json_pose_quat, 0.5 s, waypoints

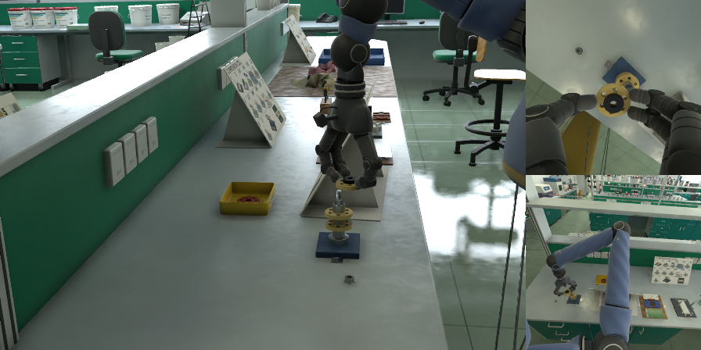R 571 4 157, -1 1 -100, 38 -92 -1, 47, tips 0 -36 160, 15 32 161, -15 33 160. Camera 898 1279 590, -11 -95 -30, -99 13 -3
{"arm": {"position": [0.571, 0.004, 0.157], "rotation": [0.003, -0.981, -0.195, 0.003], "gripper": 0.047, "thumb": [0.000, -0.036, 0.160], "index": [0.015, 0.032, 0.161], "middle": [-0.015, 0.033, 0.160]}}

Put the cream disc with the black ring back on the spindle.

{"arm": {"position": [0.588, -0.024, 0.145], "rotation": [0.000, -0.985, -0.173, 0.003], "gripper": 0.033, "thumb": [0.000, -0.032, 0.158], "index": [0.015, 0.028, 0.160], "middle": [-0.015, 0.030, 0.159]}}
